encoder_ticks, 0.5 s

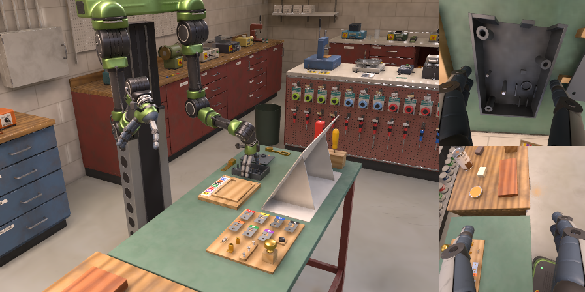R joints 15 -1 142 0 -83 130, 478 -401 1244, 29 -59 -75, -93 -35 -9, 126, tips 0 -75 146, 12 74 147, -12 74 147. L joints -2 -5 92 -39 -99 -75, 411 278 887, 0 0 -100, -26 97 0, 126, tips 0 75 145, 12 -74 147, -12 -74 147. Torso joints 796. Base. Camera 1608 -1115 1760, -66 65 -38, 71 71 -3
2224,2036,3668,2049,1109,3526,126,0,-75,146,12,74,147,-12,74,147,2027,1996,3099,1609,919,1189,126,0,75,145,12,-74,147,-12,-74,147,796,0,0,2048

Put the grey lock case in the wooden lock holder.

2224,2036,3668,2049,1109,3525,126,0,-75,146,12,74,147,-12,74,147,2027,1996,3099,1609,920,1190,83,0,45,148,12,-48,149,-12,-47,149,796,0,0,2048
